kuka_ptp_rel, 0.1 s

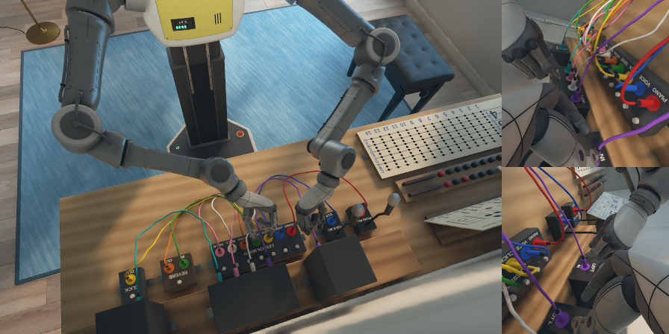R joints 67 33 -91 89 10 -32 17, 740 31 217, 73 -10 -67, 9 99 -4, 13, tips 15 30 134, 16 72 136, 7 47 80, -11 43 72. L joints 54 52 -79 92 35 -17 -15, 754 191 179, 66 9 -75, -13 99 0, 13, tips 15 -30 134, 16 -72 135, 7 -46 80, -11 -43 71. Torso joints 854. Base. Camera 947 -97 1074, -44 16 -88, 28 96 4

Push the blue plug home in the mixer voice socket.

R: PTP_REL {A1 -0.17, A2 2.10, A3 0.25, A4 4.04, A5 -0.05, A6 -2.35, A7 0.87}
L: PTP_REL {A1 0.15, A2 -0.02, A3 0.61, A4 0.48, A5 1.78, A6 -1.37, A7 2.32}
L: GRIP(12.6)
SET_base({forward -0.3, left 0.0, turn_left 0.00})
